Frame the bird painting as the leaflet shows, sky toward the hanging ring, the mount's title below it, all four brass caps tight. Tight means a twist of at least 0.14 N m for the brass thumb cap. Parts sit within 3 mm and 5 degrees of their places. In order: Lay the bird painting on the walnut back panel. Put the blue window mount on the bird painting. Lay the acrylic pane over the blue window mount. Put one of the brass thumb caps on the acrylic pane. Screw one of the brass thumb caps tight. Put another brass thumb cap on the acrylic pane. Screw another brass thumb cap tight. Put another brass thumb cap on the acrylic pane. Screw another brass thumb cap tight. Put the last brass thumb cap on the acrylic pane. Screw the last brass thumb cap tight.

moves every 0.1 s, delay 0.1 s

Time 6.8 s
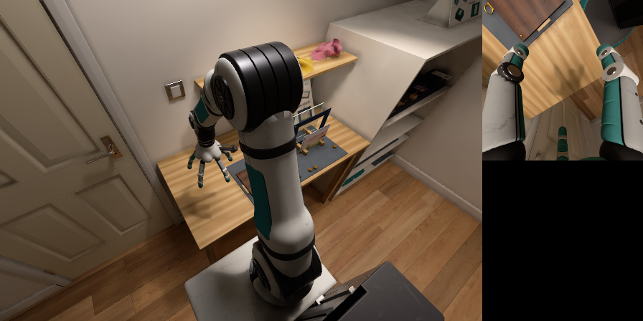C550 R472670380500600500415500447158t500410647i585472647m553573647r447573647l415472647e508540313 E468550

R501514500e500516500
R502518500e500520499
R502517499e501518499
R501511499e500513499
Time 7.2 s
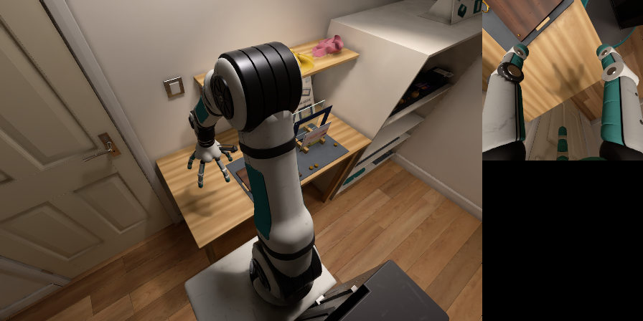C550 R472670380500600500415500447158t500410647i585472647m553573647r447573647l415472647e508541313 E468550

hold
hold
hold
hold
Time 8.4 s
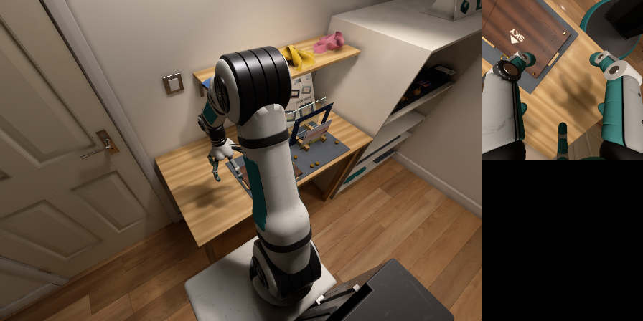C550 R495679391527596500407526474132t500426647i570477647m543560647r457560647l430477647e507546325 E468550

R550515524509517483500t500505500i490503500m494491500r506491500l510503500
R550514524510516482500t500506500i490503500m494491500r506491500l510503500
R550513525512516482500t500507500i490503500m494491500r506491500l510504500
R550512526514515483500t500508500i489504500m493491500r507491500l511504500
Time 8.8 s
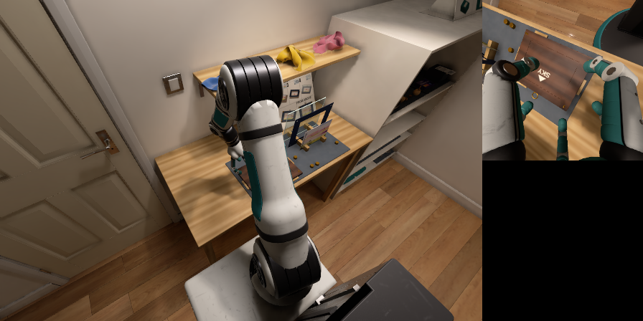C550 R517685402551586503414551504110t500433647i558481647m536549647r464549647l442481647e507555336 E468550

R550511526516514483500t500509500i489504500m493491500r507491500l511504500
R549511526518513484500t500509500i489504500m493491500r507491500l511503500
R549510527520512484500t500508500i489503500m493491500r507491500l511503500
R549510528522510484500t500509500i489503500m493490500r507490500l511503500
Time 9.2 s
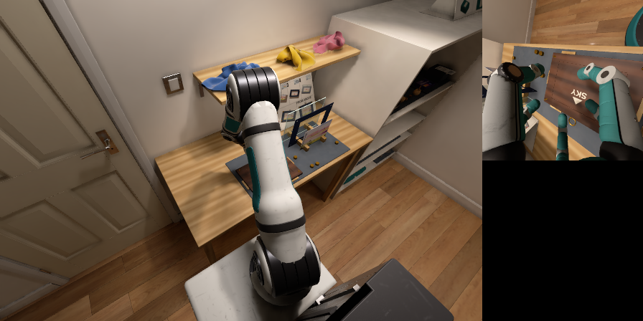C550 R540690414571569510432565535084t500444647i545485647m528538647r472538647l455485647e510566347 E468550

R548510529524508485500t500509500i489504500m493490500r507490500l511504500
R546511529527506487500t500510500i489504500m493490500r507490500l511504500
R544511528528504488500t500511500i489504500m493491500r507491500l511504500
R540512527529502490500t500511499i489504499m493491499r507491499l511504499
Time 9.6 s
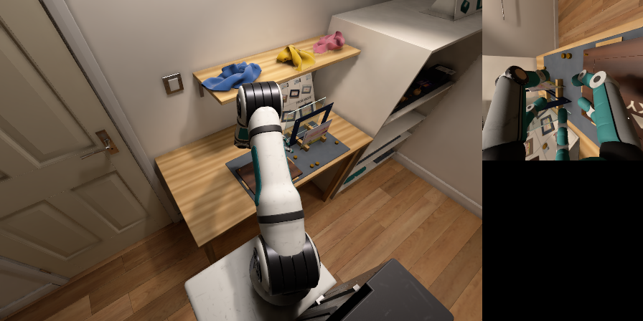C550 R560695428585547524450557565057t500456647i532490647m519527647r481527647l468490647e515580357 E468550

R536512527530500492500t500511499i494502499m496495499r504495499l506502499
R532514525530497494500t500511500i495502500m497496500r503496500l505502500
R529515523530494496500t500511500i497501500l503501500
R524516520529493499500t500502499i495501498m497496498r503496498l505501498
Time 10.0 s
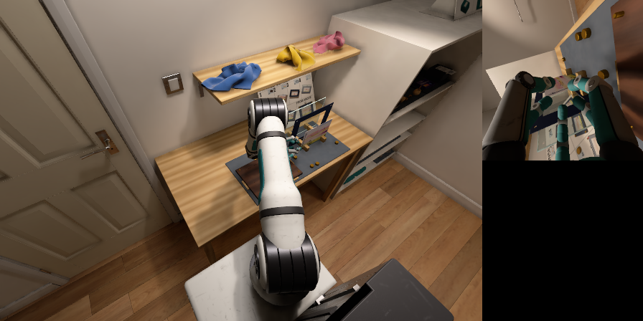C550 R575700440587524542452527583038t500471647i525492647m515521647r485521647l476492647e523596364 E468550

R519515518527492500500t500508496i485505493m491487493r509487493l515505493
R513511513520493500500t500503500i500500501m501500500r499500500l500500501
R508507507513495501500t500502501i504499502m503503502r497503502l496499502
R503503503507497500500t500500502
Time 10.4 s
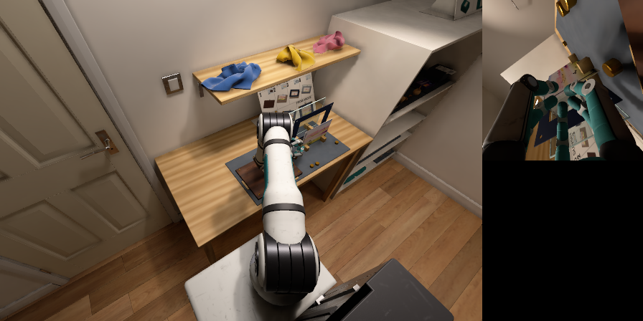C550 R581705446583510555445501583029t500475646i520494646m513517645r487517645l480494646e528608366 E468550

R501500500
hold
hold
hold
hold
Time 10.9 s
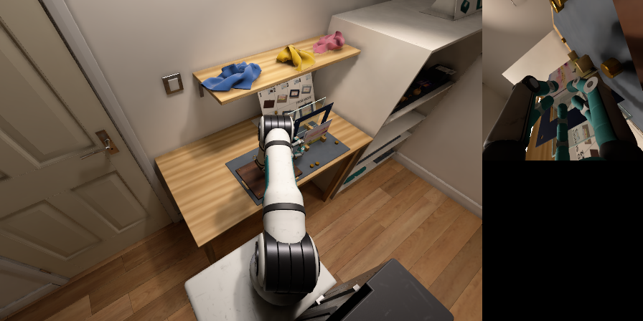C550 R581706447582508556444500583032t500475646i523493646m514519646r486519646l477493646e529609367 E468550

hold
R500498498
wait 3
R504498504500500501500
R508497510
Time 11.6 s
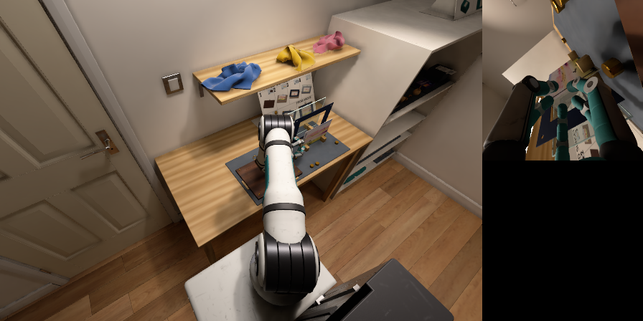C550 R581705447582508556444500583032t500475646i523493646m514519646r486519646l477493646e529609367 E468550

R514497515501500501500
R517498516
R515498512
R510498507
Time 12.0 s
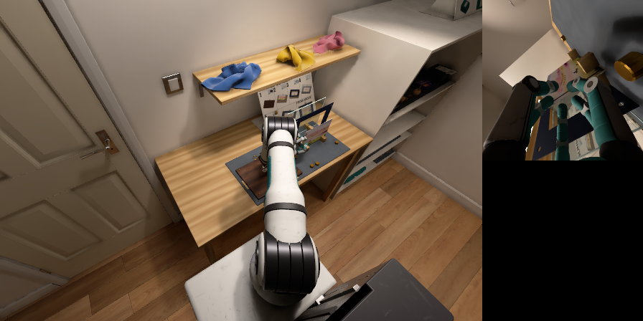C550 R587705453582509556444498583032t500475646i523493646m514519646r486519646l477493646e532611367 E468550

R505499502
R502499499
hold
hold
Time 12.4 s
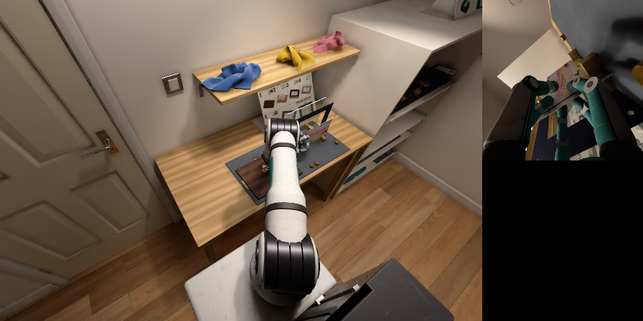C550 R590705455582509556444498583032t500475646i523493646m514519646r486519646l477493646e534612367 E468550

R499499499t500501500i499500500m499499500r501499500l501500500
R499499500500501500500t500505500i496501500m497497500r503497500l504501500
R499499500500502500500
Rt500505500i495501500m497496500r503496500l505501500
R500498499500501500500t500505500i495501500m497496500r503496500l505502500
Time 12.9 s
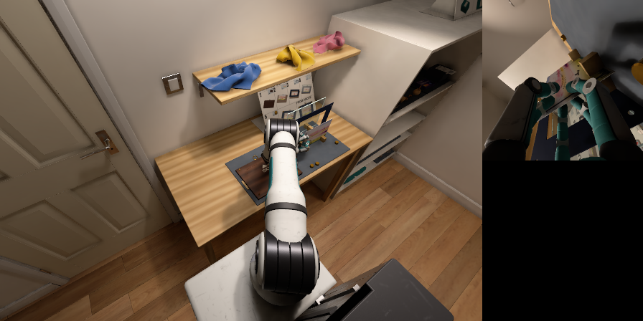C550 R590705455583509555445498584025t500480646i520493647m512517646r488517646l480493647e533613367 E468550

R500498499500502500500t500505500i495502500m497496500r503496500l505502500
Rt500505500i495502500m497496500r503496500l505502500
R499499499500501500500t500505500i495502500m497496500r503496500l505502500
R499499499500501500500t500505500i495502500m497496500r503496500l505502500
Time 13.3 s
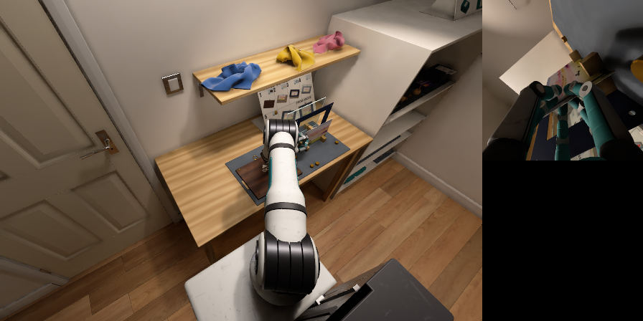C550 R590705455584509553447499585014t500486647i515495647m509512647r491512647l486495647e533613367 E468550

R499499500500501500500t500505500i495502500m497495500r503495500l506502500
Rt500505500i494502499m500499499r500499499l506502499
Rt500506500i493502500l508503501
Rt500506499i491503501l509503501
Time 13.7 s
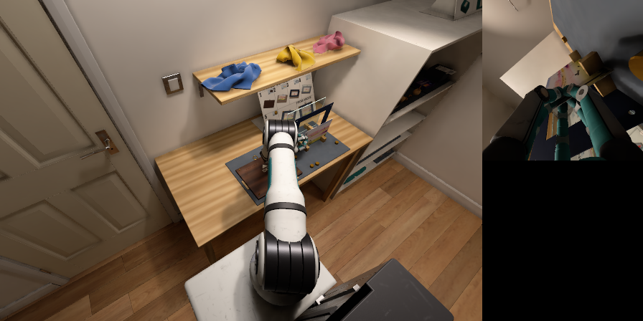C550 R589705456585509552448499585009t500490648i512497648m508511648r492511648l489497649e532614367 E468550

R500498498t500505496i491502496m495493496r505493496l509502495
R500495498t500512491i483505486m489484490r511484490l518505485
R500490499t500520485i473508475m483476481r517476481l528508475
R500483499t500524483i468510470m481473475r519473475l533510470
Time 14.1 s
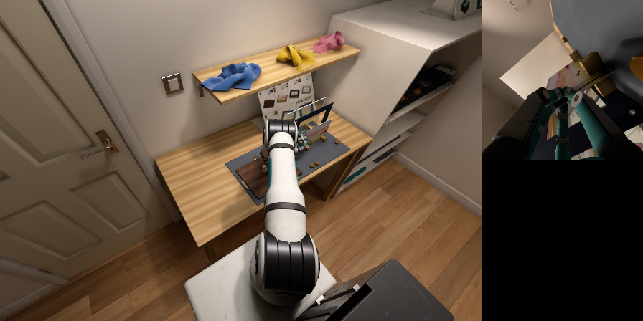C550 R589704455585510552448499585006t500491647i509498649m507510647r493510647l491498649e532613367 E468550

R500477499t500522484i469510472l532510472
R500475499
R500477499
R500483499
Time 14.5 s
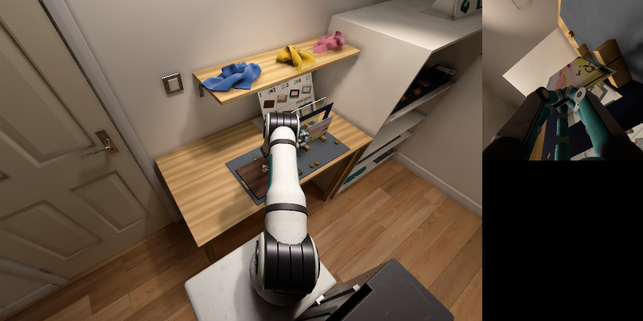C550 R590695455585510552448499585002t500493646i509497647m506508646r494508646l492498648e532603366 E468550

R500489499
R500494499
hold
hold
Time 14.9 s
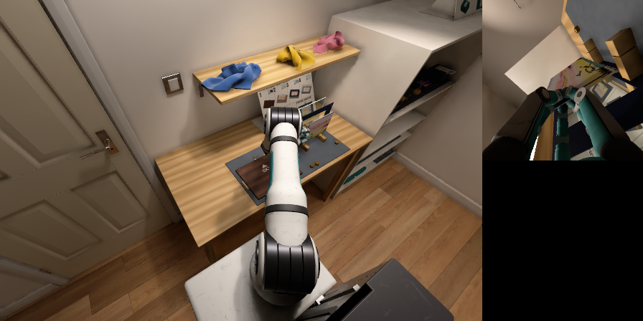C550 R590691456585510552448499585002t500493646i509497647m506508646r494508646l492498648e532601365 E468550

R497496493498500498500
R493494485494499497500
R487491476488497495500
R481489470484496492500
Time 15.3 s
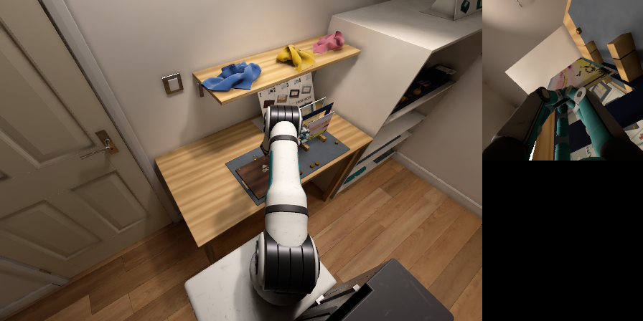C550 R587690451584511553447506584002t500493646i509497647m506508646r494508646l492498648e531595363 E468550

R474491467481496491500
R468494468478496490500
R463496470477496490500
R461498471477495490500
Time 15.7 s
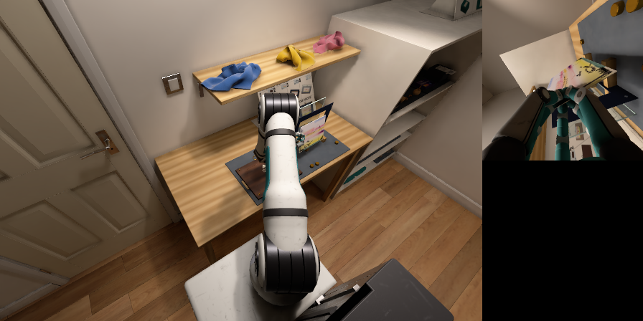C550 R575687438582516555444539573002t500493646i509497647m506508646r494508646l492498648e523584360 E468550

R461499471477495490500
R461499471477495490500
R461498471477495489500
R461499472477495489500
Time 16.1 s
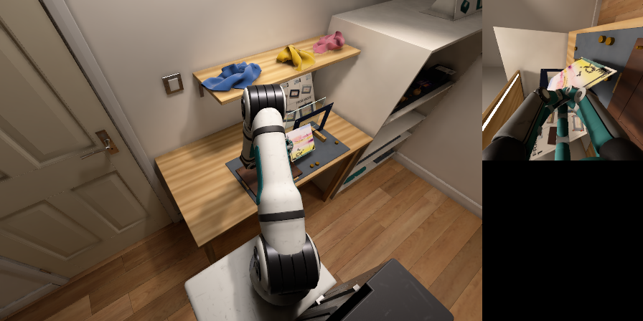C550 R558687425580523555447569549002t500493646i509497647m506508646r494508646l492498648e512576355 E468550

R460501474477496490500
R459503476477496490500
R459508480477495490500
R459512484478495491500
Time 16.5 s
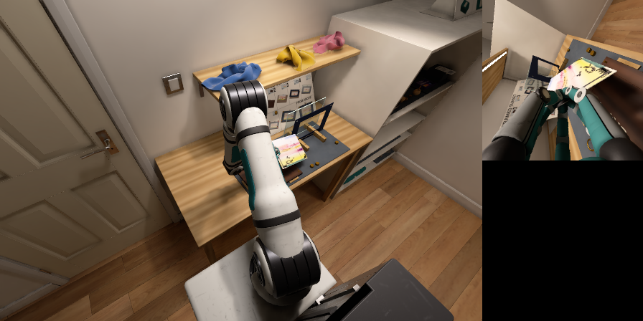C550 R540688414581528552458589517002t500493646i509497647m506508646r494508646l492498648e499574350 E468550

R461513487479496491500
R465513489481496492500
R474509493486497495500
R485505495492498497500
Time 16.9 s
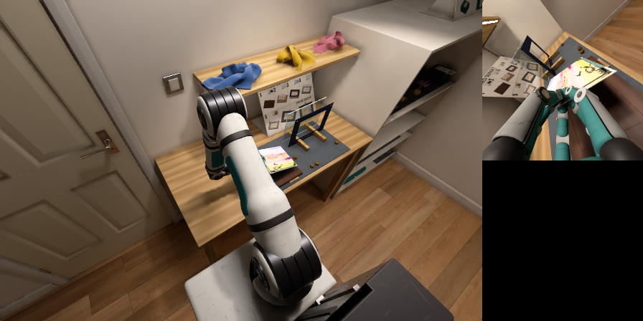C550 R523694409581533548469594487002t500494646i509498647m506508646r494508646l492498648e489577347 E468550

R494502497496499498500
hold
hold
hold
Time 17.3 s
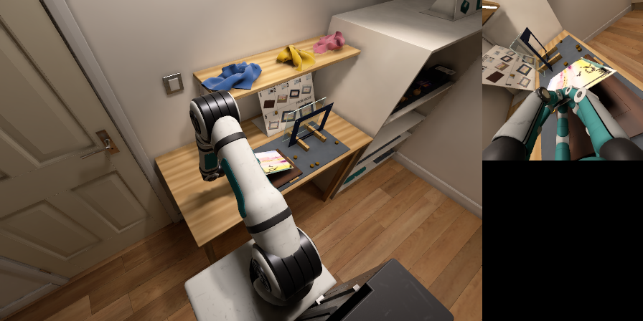C550 R521695408581534547472594481002t500494646i509497647m506508646r494508646l492498648e488578347 E468550

hold
hold
R502500501
hold
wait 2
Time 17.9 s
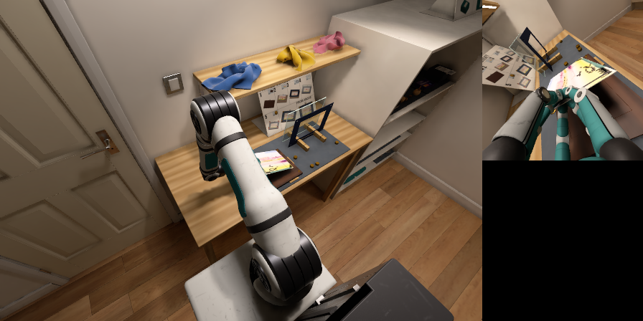C550 R521695408581534547472594481002t500494646i509497647m506508646r494508646l492498648e488578347 E468550

R501505499501501501500
R502511499502502501500
R502514499
R501512498501501501500
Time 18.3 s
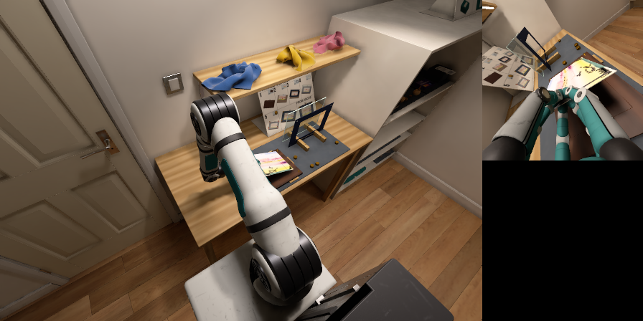C550 R521699408582533546471594484002t500494646i509498647m506508646r494508646l492498648e487582349 E468550

R501506499
hold
hold
hold
R500502499
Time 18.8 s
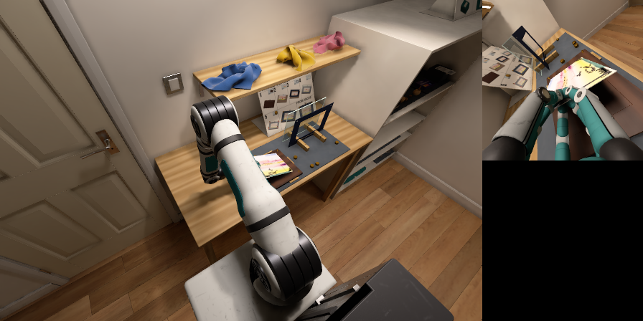C550 R521701408582534546470594484002t500494646i509498647m506508646r494508646l492498648e487583349 E468550

R500504499
R500504499
hold
R501501498
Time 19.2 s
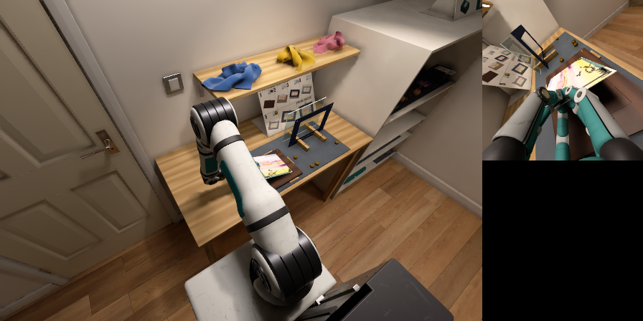C550 R521702408582534546470594484002t500494646i509497647m506508646r494508646l492498648e486585350 E468550

R502500497
R503500497
R503499498
R502499498
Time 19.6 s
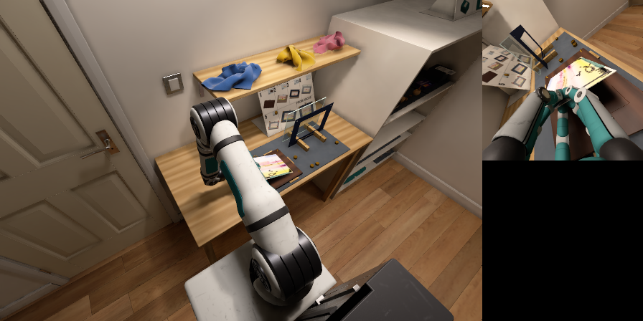C550 R521703407582534546470594484002t500494646i509497647m506508646r494508646l492498648e486585350 E468550

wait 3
Rt500518487i473508477m484478479r516478479l527508477
Rt500503495i490503490m494491491r506491491l511503489
Rt500489499i510496498m506507499r494507499l491497497
Rt500485501i516495500m510514502r490514502l483495500
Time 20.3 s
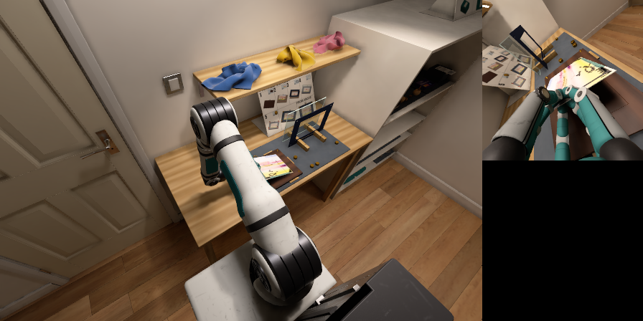C550 R521703407582534546470594484004t500491645i510496646m506508644r494508645l491496646e486585350 E468550

Rt500485502i515496501m511515503r489515503
Rt500489502m507510502r492510502
Rm502503501r497503501
hold
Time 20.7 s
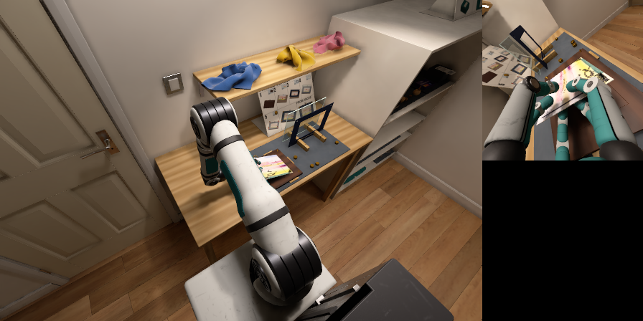C550 R521703407582534546470594484038t500474647i524492646m516522647r484523647l475492647e486585350 E468550

R501500500r501499500
hold
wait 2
R502499500499500500500
hold
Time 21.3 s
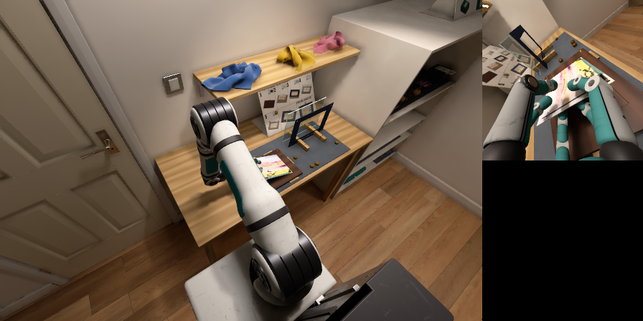C550 R521703407582534546470594484038t500473647i525492646m516522647r484522647l474492647e486585350 E468550

hold
hold
R502500498
R503500497
R504499497
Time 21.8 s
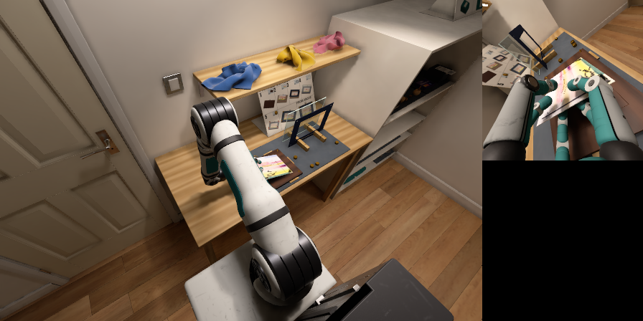C550 R522703407582534546470594483038t500473647i525492646m516522647r484522647l474492647e487585350 E468550

R503499498
R500498497
R497497496
R494498495500500501500
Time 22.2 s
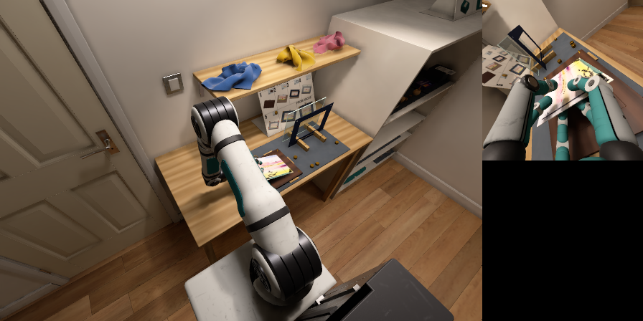C550 R522702405582534546470594483038t500473647i525492646m516522647r484522647l474492647e486584349 E468550

R493501494499500503500
R494509495496500507500
R497518496493500512500
R499521498492500514500
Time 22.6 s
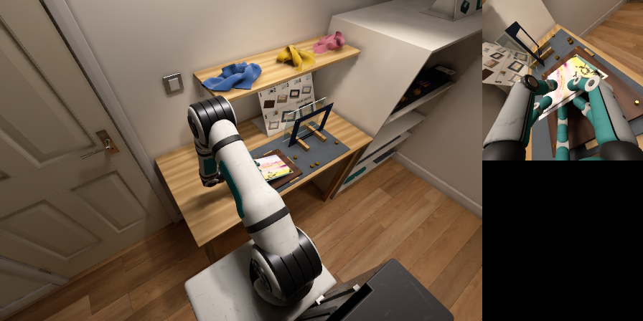C550 R519706404579542544463591480038t500473647i525492646m516522647r484522647l474492647e486582349 E468550

R500520499492500513500
R501516499494500510500
R501510500497500507500
R501504500498500504500
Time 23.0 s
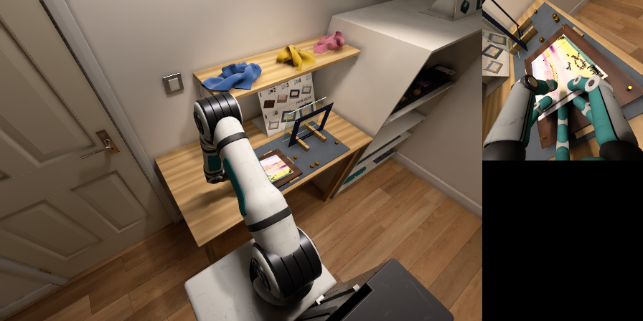C550 R518714403570559539448581471038t500473647i525492646m516522647r484522647l474492647e490581350 E468550

hold
hold
R501499499499500503500
R502499500497500506500
